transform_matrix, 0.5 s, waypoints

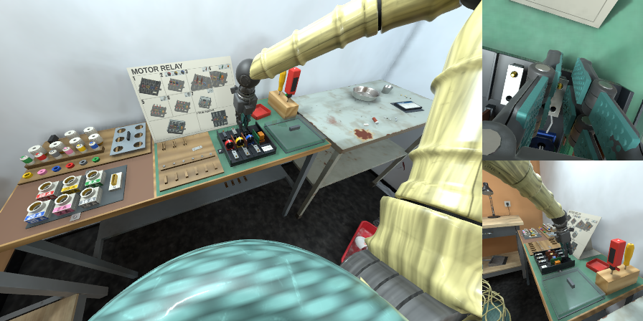R 730 -159 57, 24 4 -97, 15 -99 0, 13. Camera 127 -18 482, 66 -15 -74, -22 -98 0
matrix: 0.961 0.148 0.235 0.730 0.143 -0.989 0.038 -0.159 0.238 -0.003 -0.971 0.057; gripper: 0.013

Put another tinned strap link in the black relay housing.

matrix: 0.960 0.147 0.237 0.730 0.142 -0.989 0.039 -0.159 0.240 -0.004 -0.971 0.058; gripper: 0.028
